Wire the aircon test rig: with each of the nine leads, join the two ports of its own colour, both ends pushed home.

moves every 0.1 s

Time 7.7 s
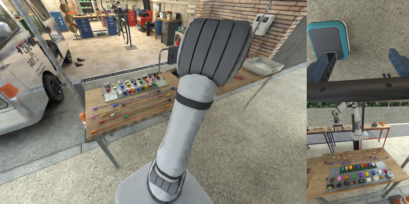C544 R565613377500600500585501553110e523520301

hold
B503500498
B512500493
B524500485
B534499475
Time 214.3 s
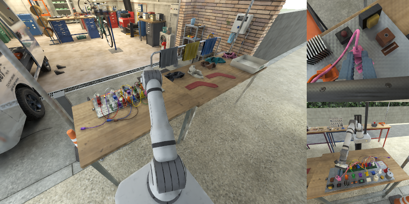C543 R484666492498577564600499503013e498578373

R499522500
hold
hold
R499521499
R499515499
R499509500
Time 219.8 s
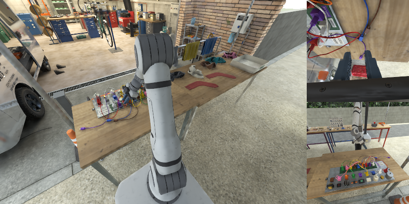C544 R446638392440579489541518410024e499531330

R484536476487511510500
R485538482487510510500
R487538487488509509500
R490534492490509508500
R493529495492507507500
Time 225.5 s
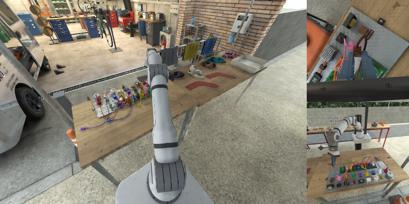C544 R496633487498591542594516470013e505571370

R516537542513490488500
R508543531512490489500
R502544522511491490500
R497540513509493493500
R496535508506495495500
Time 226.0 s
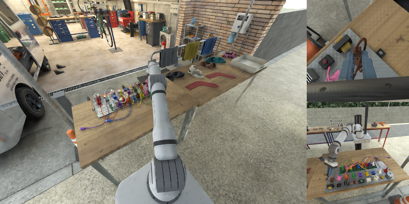C544 R501653502506581559599503487013e505587376

R497526505
R498519504501499499500
R498510502
hold
hold
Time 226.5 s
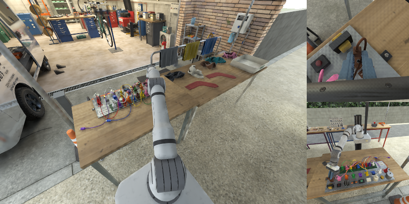C544 R500662504506579561599501489013e504593378

hold
R500501495
R499501491
R496500490
R493501493
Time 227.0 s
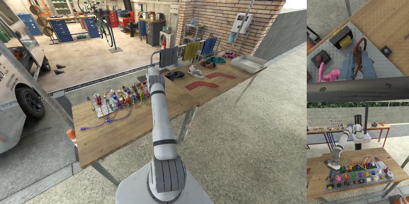C544 R498662501506579561599501489013e503588376

R492501496
R492501497
R495499498
R498500500
R502500501
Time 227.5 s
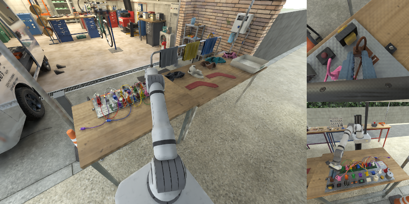C544 R496663500506579561599500489013e502587376

R505500501
R507499501
R508499501
R506500500
R503500500
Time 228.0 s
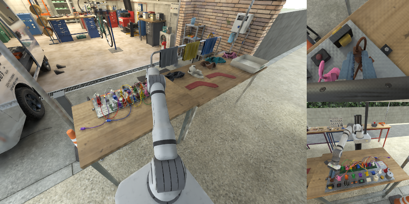C544 R499663500506579561599501489013e503587376

R501501500
R501503500
R500504500
R500505500
R500509499
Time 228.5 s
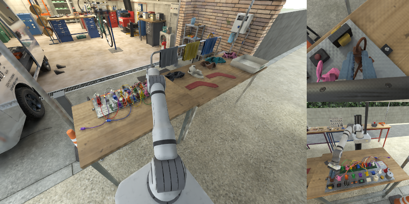C544 R499664500506579561599501489013e503588376

R500512499
R500515499
R500518499
R500522500
R500523499
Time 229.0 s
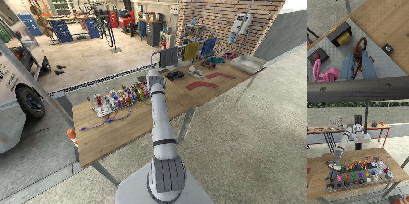C543 R499666502506577563599501489013e503589378

hold
hold
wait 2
R501517499
R501510499
R501504499
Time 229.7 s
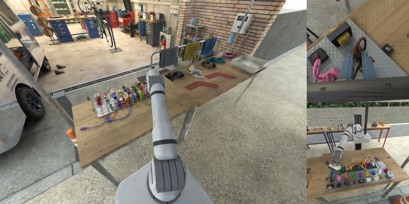C544 R499666501506577563599501489013e503588377

R500499499
hold
R500498499
hold
hold
R500498499500500500511
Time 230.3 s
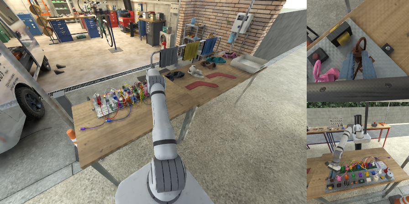C544 R499666500506579561599500489013e503589376

hold
hold
hold
hold
hold
R500496496
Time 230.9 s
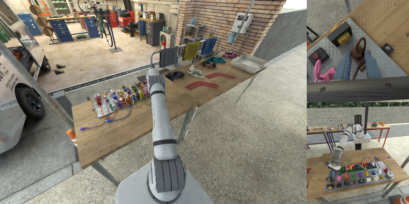C544 R499665500506579561599500489024e503588376

R500487490
R499475485
R498465481
R498457480497503503500
R498450480492507507500
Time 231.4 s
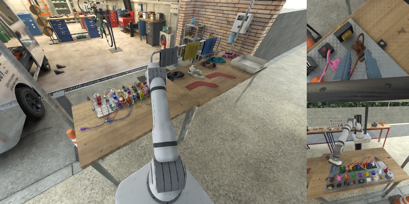C544 R498652493506580560599502488024e503573370

R497447480489510511500
R493448478487511512500
R486455470487511513500
R478466460487511513500
R473479452487511513500
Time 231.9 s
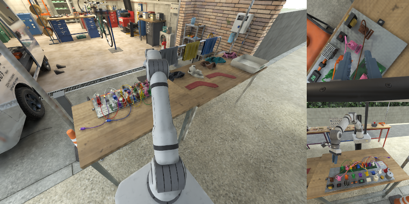C544 R493629479498590542593517468024e503559362

R470488448487511512500
R468496447487511512500
R466500446487511513500
R466502446487512513500
R467504446487512513500
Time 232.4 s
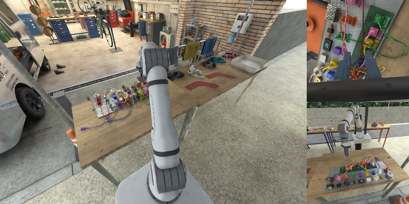C544 R476626453484596524580527446024e500545349

R466505447487511513500
R466504447486511513500
R466504447486511513500
R466504447487511513500
R466504447487511512500
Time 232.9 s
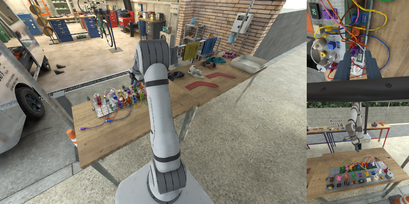C544 R459627426465593508561529426024e498535338

R466503448487511512500
R466506449487511513500
R466509449487511513500
R467515451487511513500
R467522455487511512500
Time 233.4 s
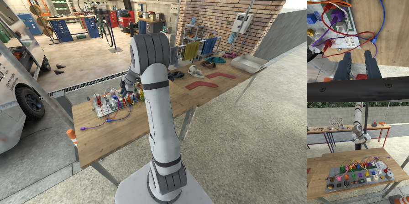C544 R441631401446584497539522411024e496530328

R469531460487511512500
R472538466487511512500
R476543474488511512500
R480544482489511512500
R485542488490509510500
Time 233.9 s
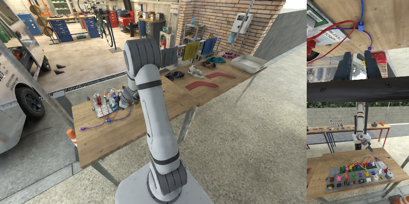C544 R427650385428570493517508402024e490536335

R489537493491508509500
R492529497494506506500
R495523499497503504500
R497515499
hold
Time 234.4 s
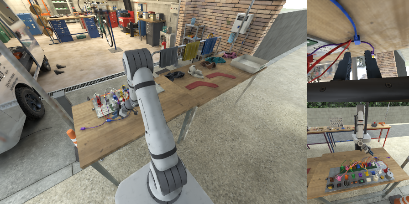C544 R423664383421561493509500400024e486546346

hold
hold
hold
R493504499
R486508498499499500500
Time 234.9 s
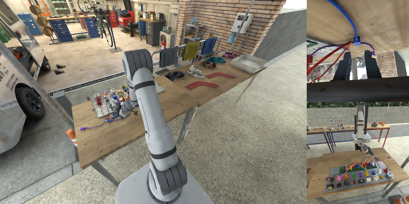C544 R422665383421561493509500400024e485546347

R481513497499498499500
R480514497
R483513497500499500500
R486512498500499500500
R491510499
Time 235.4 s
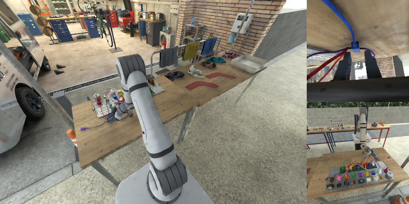C544 R413672382422562491511499401024e478552349

R495508499
hold
R499501500
hold
R500500500500500500476
hold
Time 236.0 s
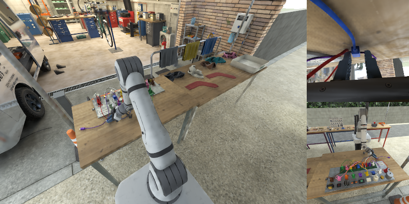C544 R412674382422562491511499401024e476554350

hold
hold
hold
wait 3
R500490500
R500480500501499500500
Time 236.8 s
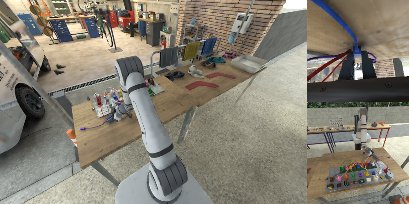C544 R412673382422562491511499401013e477553349

R501470501505495496500
R502466502509492492500
R501463505512490490500
R501463506513489490500
R501464509513488490500
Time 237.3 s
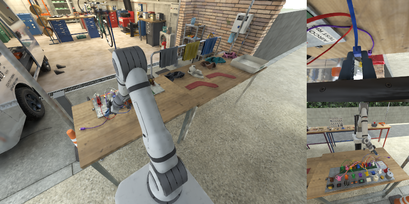C544 R412656383432573491525512404013e480540337

R500464512513488490500
R500465516513489489500
R499467519513489489500
R498470523513489490500
R498472527512489490500
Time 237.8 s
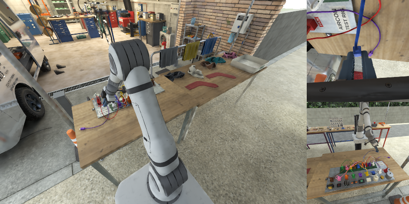C544 R412640390447585496545524414013e482534329

R497475531512489489500
R497479534513488489500
R496484536513488489500
R496488538513489490500
R495491539513489490500
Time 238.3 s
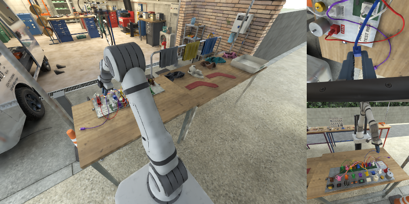C544 R411629409465593508568531434013e478537332

R495494540513489490500
R496495541513489489500
R496496541513489489500
R495498541513489490500
R495501541513489490500
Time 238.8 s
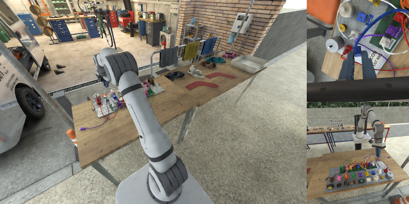C544 R409627430480595523585529455013e471547341

R496506540513489490500
R496512538513488489500
R497520532514488489500
R499528525514489490500
R501533515513489490500
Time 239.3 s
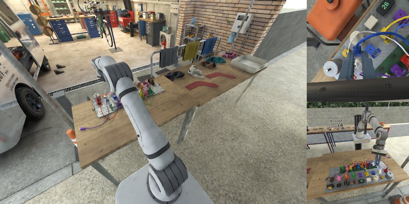C544 R408635447491590542596519479013e465559348

R503536508513489490500
R504537503513489489500
R504536499512489490500
R503534496510491492500
R502531496507493494500
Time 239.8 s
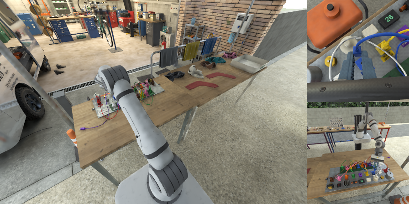C544 R409653449497581559600504500013e461563348

R502524496504496497500
R502517498
R502509498
hold
hold
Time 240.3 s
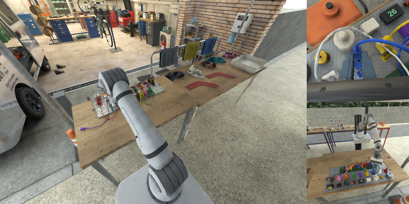C544 R410661448497579562600501504013e460565349

R500499500
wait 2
R501502495
R501504490
R500504490
R500502494
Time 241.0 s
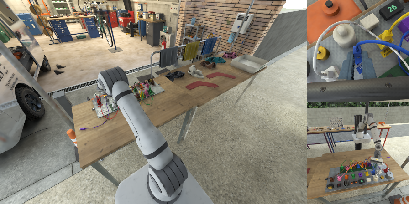C544 R410662446497579562600501504013e460564348

R501502498
R501503499
R500505499
R500506499
R500510500
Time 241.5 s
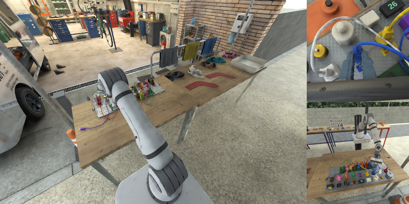C544 R410664445497579562600501503013e459564348

R500514499
R500519499
R500522500
R500519499
hold
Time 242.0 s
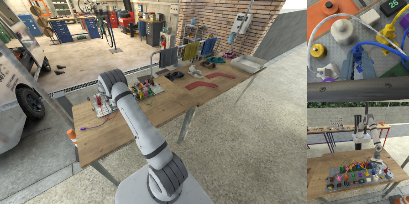C543 R409666446497577564600501503013e457566350

hold
hold
R500513499
R500508499
R500503499
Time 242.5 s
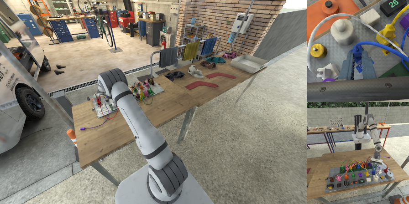C544 R410666445497577563600501503013e458566349

R500499499
R500498499
hold
hold
R500498499500500500512
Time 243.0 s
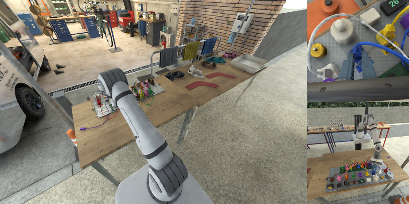C544 R410666445497579562600501504013e459565348

hold
hold
hold
R501496497
R501488491
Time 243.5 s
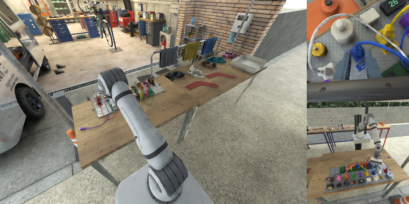C544 R410664444497579562600501504025e459565348

R501476485
R501465481
R502461481497503502500
R501462483492507506500
R500464486488510509500
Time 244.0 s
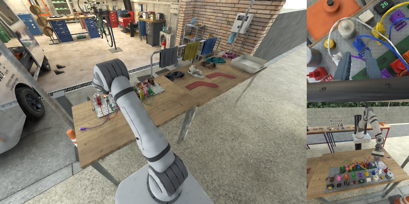C544 R410647436496582557600506497025e463552340

R500464489487511510500
R499465487487512511500
R497467484487512511500
R495471478486511511500
R493477471486511511500
